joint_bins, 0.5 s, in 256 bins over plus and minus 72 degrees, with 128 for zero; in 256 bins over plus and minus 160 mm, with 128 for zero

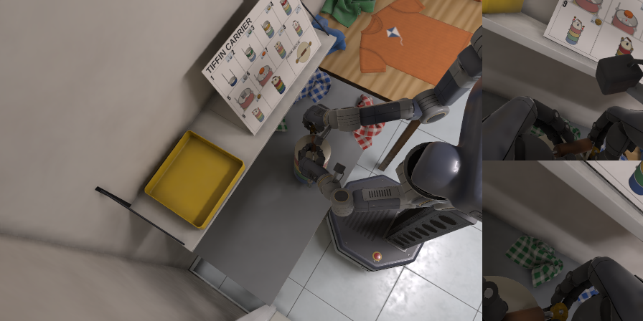R joints -50 18 1 86 -32 -84 58, 435 54 256, 1 0 -100, 98 -20 1, 14, tips 12 30 124, 24 57 124, 6 59 126, -10 43 56, -22 41 51. L joints 46 -28 -10 110 65 -64 -16, 384 140 302, 30 -83 -47, -94 -34 0, 10, tips 16 -34 124, 24 -60 125, 6 -59 125, -10 -43 56, -22 -42 51. Torso joints 843. Base. Camera 207 579 1484, 29 -21 -93, -82 -55 -13

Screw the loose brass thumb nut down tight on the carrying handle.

128 128 128 128 128 128 128 51 122 105 136 130 139 132 129 144 135 128 128 128 128 128 128 128 128 128 128 128 128 128 0 128 128 128 128 128 128 128 128 128 128 128 128 128 128 128 128 128 128 128
